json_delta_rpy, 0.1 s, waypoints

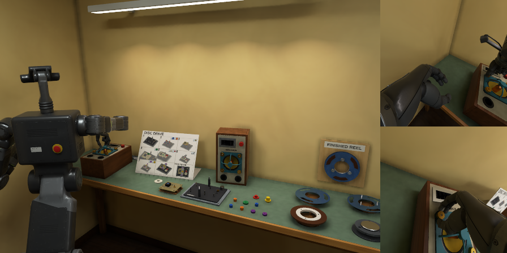R 559 -124 158, 0 0 -100, 59 -81 0, 21, tips 15 29 124, 25 64 126, 6 65 125, -10 42 56, -22 41 51. L 404 132 221, 25 -66 -71, -94 -35 0, 29, tips 15 -25 124, 24 -68 125, 6 -69 126, -10 -40 66, -21 -39 60. Base. Camera -1505 -610 836, 96 -7 -26, -8 -100 -2

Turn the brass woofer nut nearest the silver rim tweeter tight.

{"right": {"position": {"x": -0.5, "y": -1.1, "z": 0.0}, "rotation": {"roll": 0.0, "pitch": 0.0, "yaw": 14.9}, "grip": 0.25, "thumb": {"thumb_x": 0.1, "thumb_y": -0.7, "thumb_z": 0.0}, "index": {"index_x": 0.0, "index_y": 2.2, "index_z": -1.0}, "middle": {"middle_x": 0.0, "middle_y": 2.2, "middle_z": -0.8}, "ring": {"ring_x": -0.1, "ring_y": 0.0, "ring_z": -0.2}, "little": {"little_x": 0.7, "little_y": -0.8, "little_z": 0.8}}, "left": {"position": {"x": -0.2, "y": -0.6, "z": -0.4}, "rotation": {"roll": 0.0, "pitch": 0.1, "yaw": 0.1}, "thumb": {"thumb_x": 0.1, "thumb_y": 0.6, "thumb_z": 0.0}, "middle": {"middle_x": 0.0, "middle_y": -0.1, "middle_z": 0.0}, "ring": {"ring_x": -0.1, "ring_y": -0.1, "ring_z": -0.6}, "little": {"little_x": 0.2, "little_y": 0.1, "little_z": 0.0}}, "base": {"forward": 0.1, "left": 0.5, "turn_left": 0.0}}
